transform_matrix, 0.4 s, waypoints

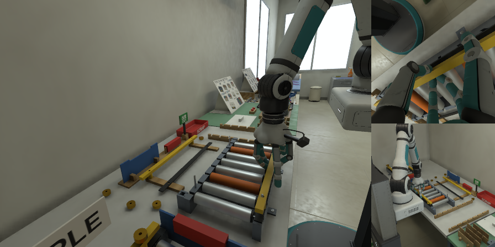R 341 297 88, -2 -2 -100, 100 0 -2, 13, tips 0 -16 145, 89 -29 145, 8 11 145, -9 11 146, -96 -31 143. Base. Camera 294 873 421, 50 -81 -31, -86 -50 -8
matrix: 0.002 1.000 -0.023 0.341 1.000 -0.002 -0.019 0.297 -0.019 -0.023 -1.000 0.088; gripper: 0.013; thumb: 0.000 -0.016 0.145; index: 0.089 -0.029 0.145; middle: 0.008 0.011 0.145; ring: -0.009 0.011 0.146; little: -0.096 -0.031 0.143
base: 0.000 0.000 0.000

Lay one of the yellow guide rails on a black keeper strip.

matrix: 0.002 1.000 -0.022 0.341 1.000 -0.002 -0.018 0.298 -0.018 -0.022 -1.000 0.085; gripper: 0.000; thumb: 0.000 0.008 0.129; middle: 0.008 -0.005 0.137; ring: -0.009 -0.006 0.138
